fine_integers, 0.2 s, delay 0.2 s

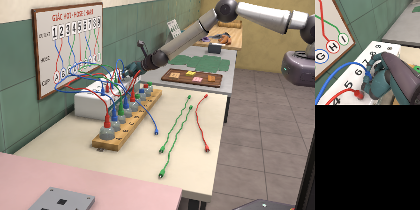R 870 -95 123, 75 26 -61, 30 -95 -4, 2, tips 19 34 106, 22 57 107, 7 45 63, -10 43 56, -22 42 51. Base. Camera 368 1385 566, 19 -92 -35, -97 -23 6
86992,-9486,12304,-26537,-3832,-12871,198,1882,3376,10637,2171,5668,10733,662,4479,6266,-1005,4301,5596,-2176,4241,5083,0,0,0

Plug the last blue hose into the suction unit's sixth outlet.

87002,-9524,11738,-26537,-3829,-12882,0,2036,4296,10229,2107,4710,10077,659,4477,6275,-1019,4296,5591,-2130,4246,5092,-2,5,3
